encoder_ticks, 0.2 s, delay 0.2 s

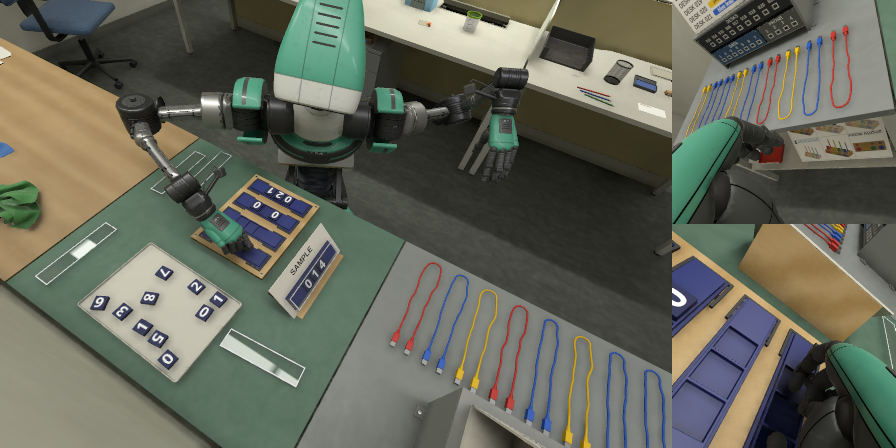R joints 121 84 -98 124 107 -58 -23, 475 -220 16, -3 1 -100, 51 86 -1, 25, tips 17 19 106, 16 74 107, 6 43 73, -10 41 62, -21 40 57. L joints 131 123 -57 125 108 -100 6, 301 459 215, 0 0 -100, -100 0 0, 96, tips 15 12 123, 21 -106 124, 4 -106 125, -13 -107 122, -28 -104 102. Torso joints 85. Base. Camera 973 -14 821, -59 8 -81, 1 100 9
3425,3002,938,3462,3266,1391,1790,25,17,19,106,16,74,107,6,43,73,-10,41,62,-21,40,57,3541,3446,1399,3465,3282,914,2116,96,15,12,123,21,-106,124,4,-106,125,-13,-107,122,-28,-104,102,85,0,0,2048

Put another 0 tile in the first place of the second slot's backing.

3498,2957,926,3402,3224,1365,1937,25,17,19,106,17,75,108,6,43,74,-10,41,65,-21,39,59,3541,3446,1396,3466,3281,916,2116,96,15,12,123,21,-106,124,4,-106,125,-13,-107,122,-28,-104,102,86,0,0,2048
